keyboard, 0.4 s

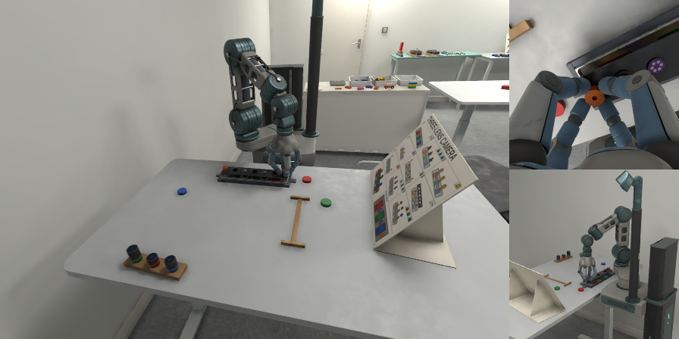R 88 515 837, 1 100 0, -8 0 100, 23, tips 0 -20 157, 21 0 157, 0 22 158, -20 0 157. Base. Camera 568, -3 52 86, 100 7 0

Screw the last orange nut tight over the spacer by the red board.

> f1 e46 x18 thumb 0 9 -4 index -12 0 -6 middle 0 -13 -6 ring 12 0 -6
